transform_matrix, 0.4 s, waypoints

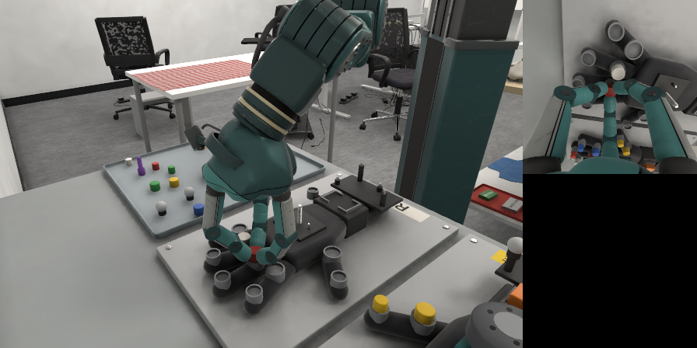R 265 520 56, 0 -1 -100, -90 -43 0, 10, tips 0 -12 150, 12 7 151, -12 7 150. Base. Camera 211 845 332, 12 -88 -47, -99 -12 -3
matrix: 0.433 -0.901 0.004 0.265 -0.901 -0.433 -0.007 0.520 0.008 -0.001 -1.000 0.056; gripper: 0.010; thumb: 0.000 -0.012 0.150; index: 0.012 0.007 0.151; middle: -0.012 0.007 0.150
base: 0.000 0.000 0.000

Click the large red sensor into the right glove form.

matrix: 0.433 -0.901 0.005 0.265 -0.901 -0.433 -0.003 0.520 0.005 -0.003 -1.000 0.058; gripper: 0.000; thumb: 0.000 -0.007 0.147; index: 0.004 0.002 0.147; middle: -0.004 0.002 0.147
